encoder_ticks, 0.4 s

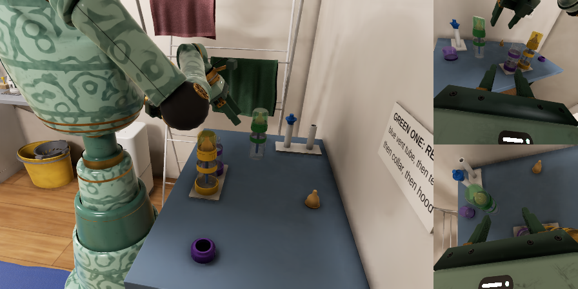R joints 41 26 -75 118 54 -133 -38, 412 -119 180, 59 -22 -78, -35 -94 0, 68. L joints -29 20 -22 109 115 -32 79, 260 44 123, 56 -81 -16, -82 -57 0, 40. Torso joints 456. Base. Camera 158 -845 502, 23 85 -48, 97 -25 2
2519,2346,1191,3388,2663,535,1611,68,1723,2270,1795,3291,3355,1680,2951,40,456,0,0,2048

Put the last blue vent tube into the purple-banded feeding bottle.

2683,2316,1157,3223,2618,821,1356,68,1723,2271,1795,3292,3354,1681,2952,40,455,0,0,2048
